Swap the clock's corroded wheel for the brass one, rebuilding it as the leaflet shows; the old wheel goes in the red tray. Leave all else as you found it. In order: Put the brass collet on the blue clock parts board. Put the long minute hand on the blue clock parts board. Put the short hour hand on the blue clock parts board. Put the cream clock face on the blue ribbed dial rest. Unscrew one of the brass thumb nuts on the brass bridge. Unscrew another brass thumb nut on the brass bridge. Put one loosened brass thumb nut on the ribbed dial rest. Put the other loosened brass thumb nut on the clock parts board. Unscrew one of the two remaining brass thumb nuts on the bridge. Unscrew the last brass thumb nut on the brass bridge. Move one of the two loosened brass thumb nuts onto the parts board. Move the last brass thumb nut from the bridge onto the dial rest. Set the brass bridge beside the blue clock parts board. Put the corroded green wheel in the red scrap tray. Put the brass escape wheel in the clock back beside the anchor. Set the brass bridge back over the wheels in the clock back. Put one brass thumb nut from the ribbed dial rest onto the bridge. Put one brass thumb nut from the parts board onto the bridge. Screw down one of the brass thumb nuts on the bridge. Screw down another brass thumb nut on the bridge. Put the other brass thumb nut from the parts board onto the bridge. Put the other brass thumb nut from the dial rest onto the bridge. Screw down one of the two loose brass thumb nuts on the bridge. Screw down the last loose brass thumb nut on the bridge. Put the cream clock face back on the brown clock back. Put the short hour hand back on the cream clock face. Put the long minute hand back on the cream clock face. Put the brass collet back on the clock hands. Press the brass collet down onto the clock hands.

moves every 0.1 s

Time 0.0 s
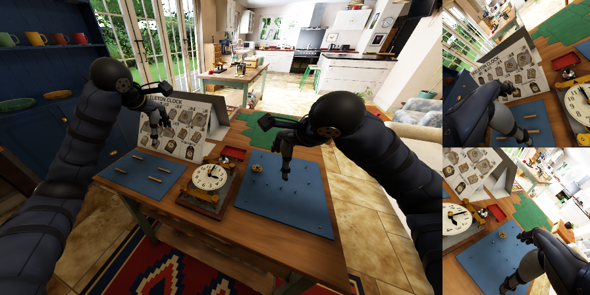C537 R544573332500600500507500600096t515488623i521606624m504606625r487607622l472604602e608571292 L449565360500600500493500400096t515512623i521394624m504394625r487393622l472396602e403579306

R500501500 L500501500
B500500502
B500500507
B500500515
B500500522
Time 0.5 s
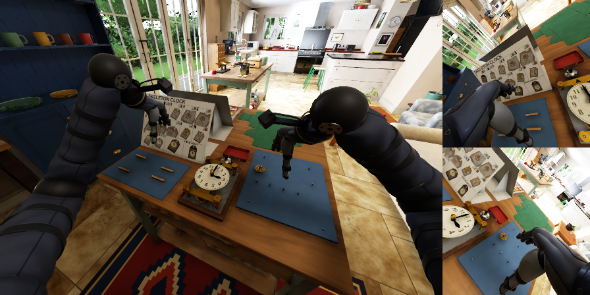C537 R544573332500600500507500600096t515488623i521606624m504606625r487607622l472604602e608570293 L449564360500600500493500400096t515512623i521394624m504394625r487393622l472396602e403578306

L498507499 B500500529
R499507500 B500500536
B500500543
R499507500 B500500549
B500500555
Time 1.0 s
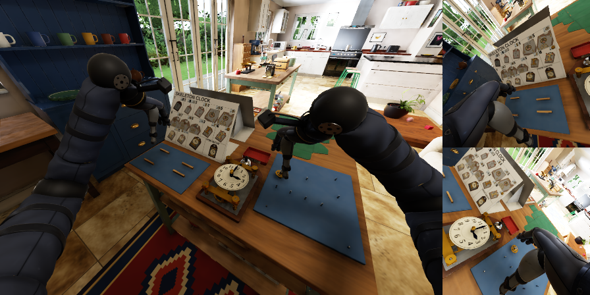C537 R543573332500600500507500600096t515488623i521606624m504606625r487607622l472604602e608570293 L449564360500600500493500400096t515512623i521394624m504394625r487393622l472396602e403578306

B500500560
R499507500 L499507499 B500500565
B500500570
B500500574
B500500577
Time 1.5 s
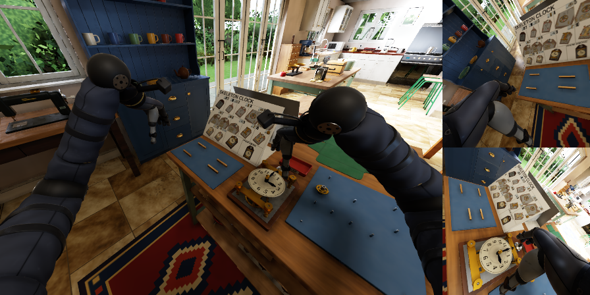C537 R543573332500600500507500600096t515488623i521606624m504606625r487607622l472604602e607570293 L448564360500600500493500400096t515512623i521394624m504394625r487393622l472396602e403578306

L499507500 B500500580
B500500583
B500500584
B500500585
L500507499 B500500586
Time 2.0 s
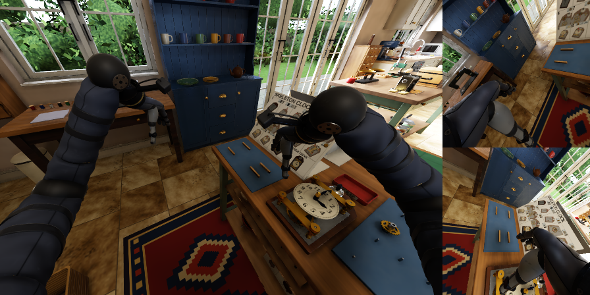C537 R543573332500600500507500600096t515488623i521606624m504606625r487607622l472604602e610570290 L448564360500600500493500400096t515512623i521394624m504394625r487393622l472396602e406578309

B500500586
B500500585
B500500583
B500500581
B500500579
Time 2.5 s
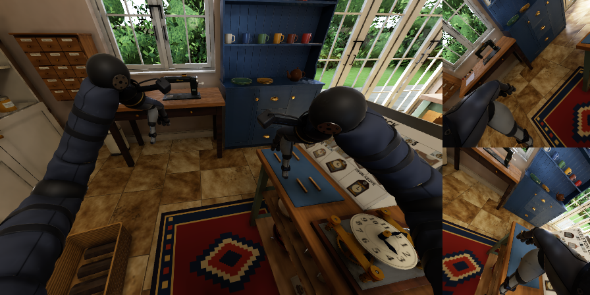C537 R543573332500600500507500600096t515488623i521606624m504606625r487607622l472604602e610570290 L448564360500600500493500400096t515512623i521394624m504394625r487393622l472396602e406578309

B500500576
B500500571
B500500567
L501507500 B500500562
B500500557
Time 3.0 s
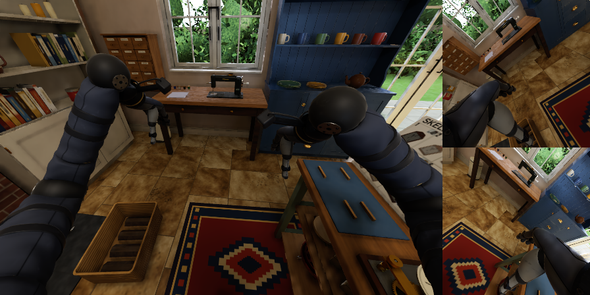C537 R543573332500600500507500600096t515488623i521606624m504606625r487607622l472604602e609570291 L448564360500600500493500400096t515512623i521394624m504394625r487393622l472396602e405578308

L501507500 B500500550
B500500544
R501507499 B500500538
L501507500 B500500532
B500500524
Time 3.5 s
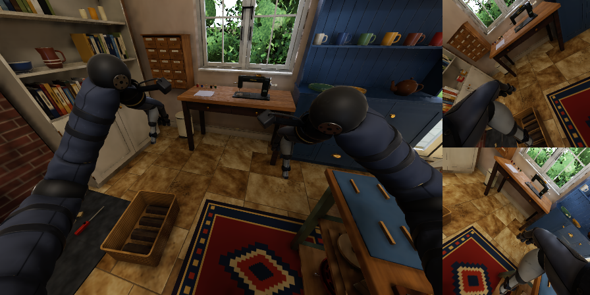C537 R543573332500600500507500600096t515488623i521606624m504606625r487607622l472604602e608570292 L448564360500600500493500400096t515512623i521394624m504394625r487393622l472396602e404578307

L501507500 B500500517
R502508500 L502507500 B500500510
B502500503
B511500500
R500507500 B526500499
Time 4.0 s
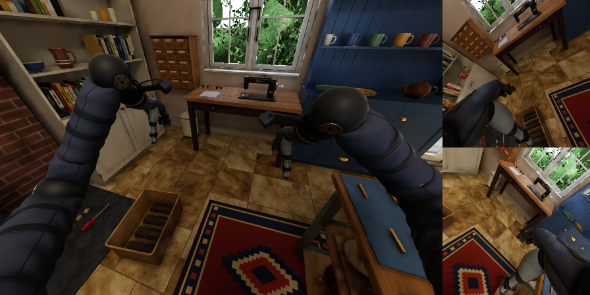C536 R544572332500600501507499600096t515488623i521606624m504606625r487607622l472604602e608571293 L449564360500600501493501400096t515512623i521394624m504394625r487393622l472396602e403578307

B540500499
B551500499
B558500500
B560500500
B556500500
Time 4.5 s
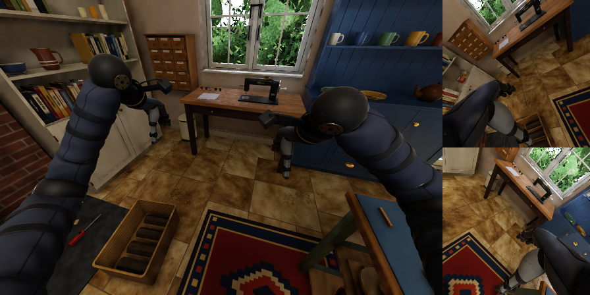C537 R544573332500600500507500600096t515488623i521606624m504606625r487607622l472604602e608570293 L449564360500600500493500400096t515512623i521394624m504394625r487393622l472396602e403578306

B549500500
B539500500
B525500500
B510500500
B502500497
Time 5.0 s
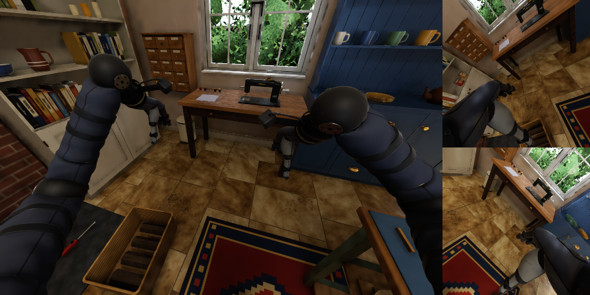C537 R544573331500600500507500600096t515488623i521606624m504606625r487607622l472604602e608570292 L449565360500600500493500400096t515512623i521394624m504394625r487393622l472396602e403578306

B499500491
B499500484
B500500477
L502508501 B500500471
R501507499 B500500466
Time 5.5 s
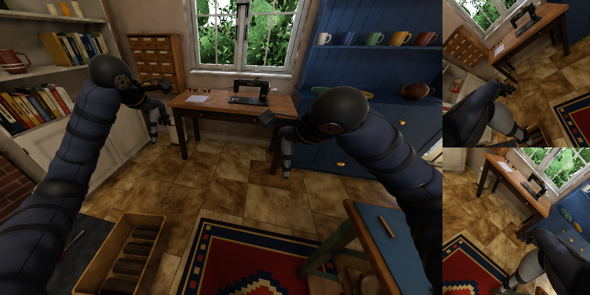C537 R544573331500600500507500600096t515488623i521606624m504606625r487607622l472604602e607570294 L449565360500600500493500400096t515512623i521394624m504394625r487393622l472396602e402578305

B500500461
B500500455
B500500449
R501508500 L501507500 B500500444
B500500440
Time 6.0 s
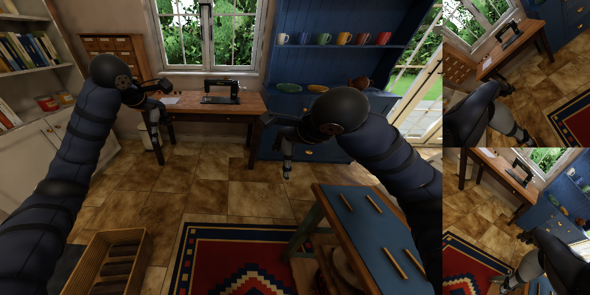C537 R544573331500600500507500600096t515488623i521606624m504606625r487607622l472604602e606571295 L449565360500600500493500400096t515512623i521394624m504394625r487393622l472396602e402578304

B500500435
B500500431
L501507500 B500500428
R501507500 L501507500 B500500425
B500500421
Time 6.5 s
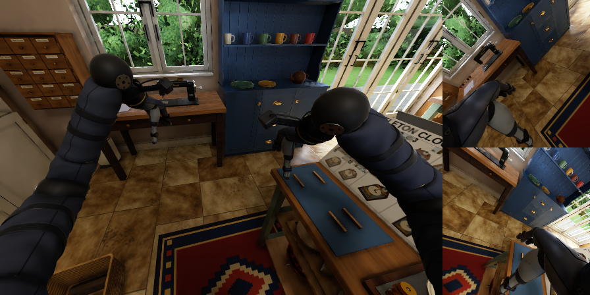C537 R544573331500600500507500600096t515488623i521606624m504606625r487607622l472604602e608571293 L449564360500600500493500400096t515512623i521394624m504394625r487393622l472396602e404578307

B500500418
B500500417
R500507499 B500500415
B500500414
B500500413
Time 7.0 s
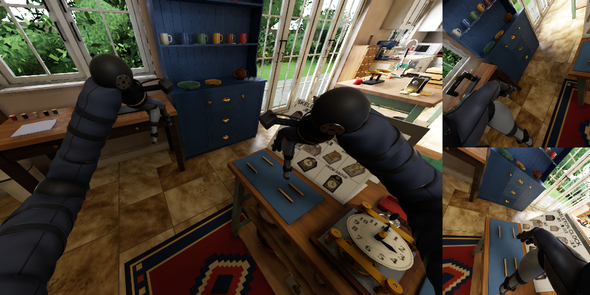C537 R544573331500600500507500600096t515488623i521606624m504606625r487607622l472604602e606571296 L449565360500600500493500400096t515512623i521394624m504394625r487393622l472396602e401578303

B500500413
B500500413
B500500413
B500500414
B500500416
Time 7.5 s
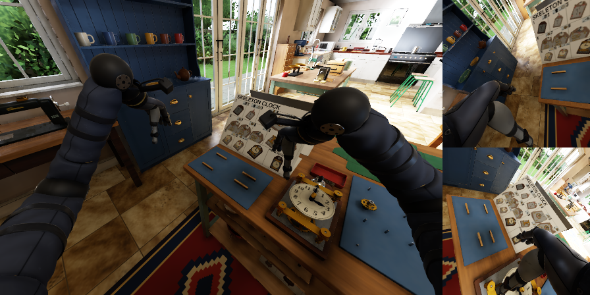C537 R544573331500600500507500600096t515488623i521606624m504606625r487607622l472604602e606571296 L449564360500600500493500400096t515512623i521394624m504394625r487393622l472396602e401578304

B500500418
B500500421
B500500424
B500500427
B500500430
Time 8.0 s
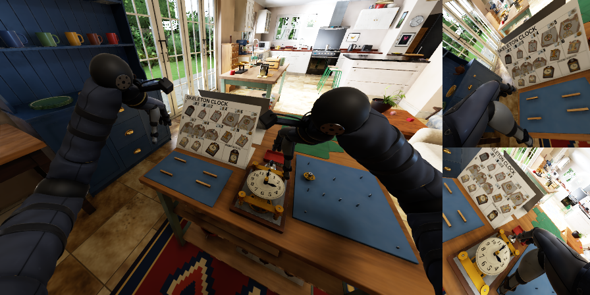C537 R544573331500600500507500600096t515488623i521606624m504606625r487607622l472604602e608571292 L449564360500600500493500400096t515512623i521394624m504394625r487393622l472396602e404578307

B500500435
B500500439
B500500444
R499507500 B500500449
L499507500 B500500454
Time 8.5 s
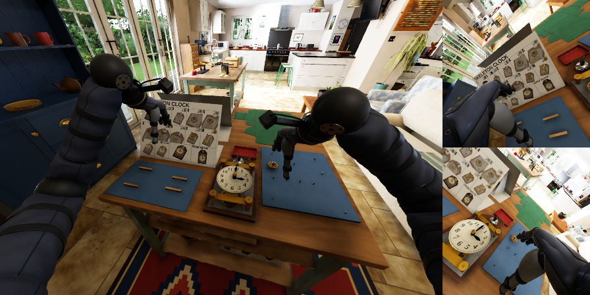C537 R544573331500600500507500600096t515488623i521606624m504606625r487607622l472604602e608571293 L449564360500600500493500400096t515512623i521394624m504394625r487393622l472396602e404578307

B500500459
B500500465
L499507499 B500500472
R499507500 B500500478
B500500484
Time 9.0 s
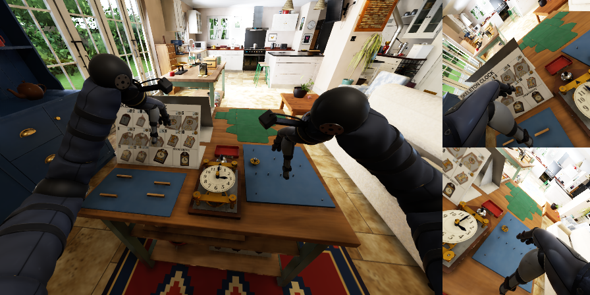C537 R544573332500600500507500600096t515488623i521606624m504606625r487607622l472604602e608571293 L449564360500600500493500400096t515512623i521394624m504394625r487393622l472396602e403578306

L499508500 B500500490
R499507500 B500500495
L499507500
hold
hold
hold
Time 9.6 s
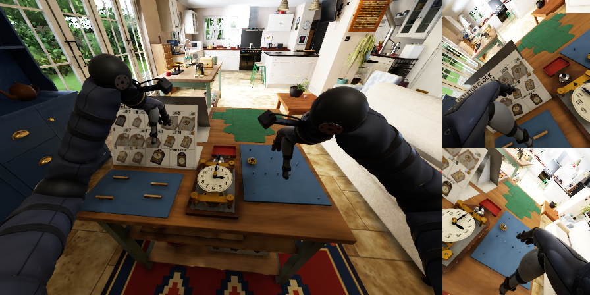C537 R544573332500600500507500600096t515488623i521606624m504606625r487607622l472604602e608570293 L449564360500600500493500400096t515512623i521394624m504394625r487393622l472396602e403578306

R500501500m500499500 L500501500
Ri498500500m500485500r500492501l500499501
Ri496500500m500453485r500462496l502480507
Ri495500500m501446465r502438471l505448498
Rm502461454r503449450l507439471
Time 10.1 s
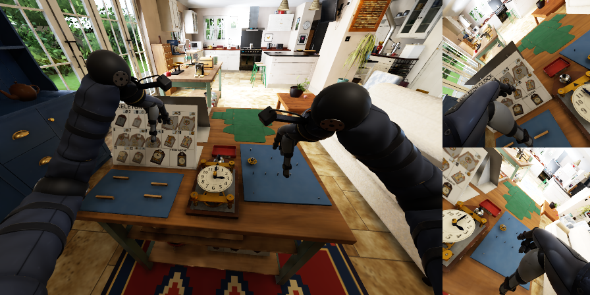C537 R543571332500600500507500600079t515488623i517606624m504559609r487563614l474577609e607570293 L449563360500600500493500400096t515512623i521394624m504394625r487393622l472396602e404577307

Ri498500500m502484466r503477453l505462452
Rl502489465
Rr500500492l500501484
hold
Rr500500499
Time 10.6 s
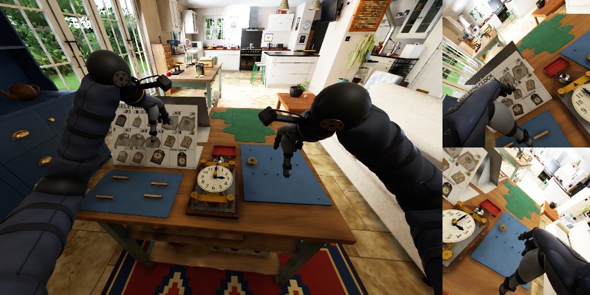C537 R544571332500600500507500600072t515488623i515606624m506543575r490540567l479539562e607570293 L449563360500600500493500400096t515512623i521394624m504394625r487393622l472396602e404577307

Rl500500499 Li501500500r500508501l500501501
Li502500500m501500500r500538496l502520507
Li502500500m502500500r502562471l505552498
Lr502551450l507561471
Lr503524453l505538452
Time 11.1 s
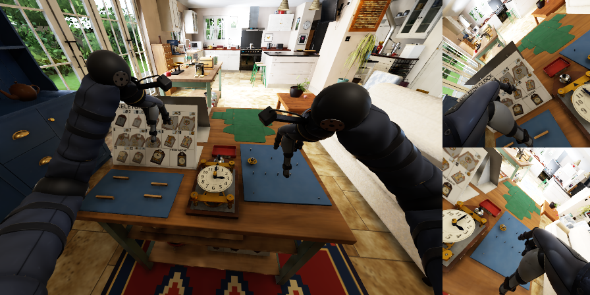C537 R544571332500600500507500600072t515488623i515606624m506543575r490540567l478539560e607570293 L449563360500600500493500400096t515512623i523394624m506394625r490459582l478459587e404577307

Lr501504475l502511465
Ll500499484
Lr500500498
R492511502500499500500t500508502i500492502e498496502 L499513498501503500500t500492501i500511501m500508500r500500499l500500497
R478518507500496500500t500512502i500489502e494492506 L496522495503509499500t500488501i500515501m500512500e479510484
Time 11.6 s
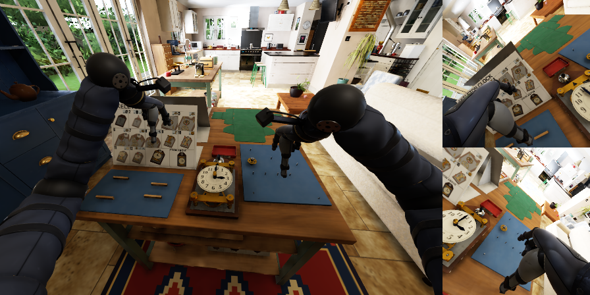C537 R541572332500600500505500600064t515492624i515600625m506543575r490540567l478539560e607569294 L449565360500600501490501401091t515507624i523402626m506399625r490460567l478461560e403578306

R464525511500493500500t500511501i500487501e490487509 L492532493505516497500t500487501i501513500m500512500e466514472
R456529513500492500500t500509498i500489494e486483512 L490538491505520496500t500488500i501511500m500512500e458514462
R454530514500492500500t500509493i500490489e481483514 L490541489506521496500t500487500i500512500m500512500
R455530515500492501500t500511487i501489483 L491542488507522496500t500488500i500512500m500512500
R455530515501492501500t501511485i501490488e469503517 L492543489507523496500t500488500i500512500m500512500
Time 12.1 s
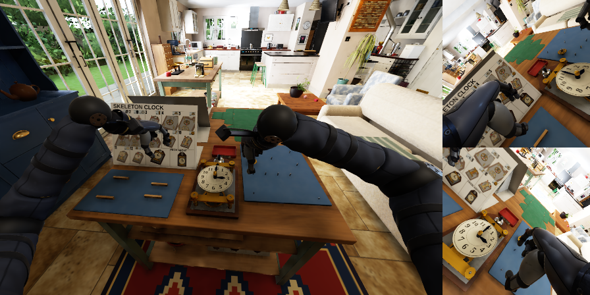C537 R518584340500600499491501600035t516511615i516579611m506543575r490540567l478539560e598563301 L444581355508599511455513412051t515487624i524422625m506419625r490460566l478461560e385587288

R454531515501492501500t501511489i501490494e467507516 L491542490506522497500t500490500i500512500m500512500
R454530515501492500500t501512494i501490499e468510514 L490540490506521497500t500491500i500505500m500512500
R456530514500492500500i501495500e468512512 L491537491505519497500t500492500i500505500m500505500
R463529512501493501500t500503499i500496500e471513509 L493532493505515497500t500497500m500504500
R474529508501494501500e482518504 L495526495504512498500t500497500i500502500
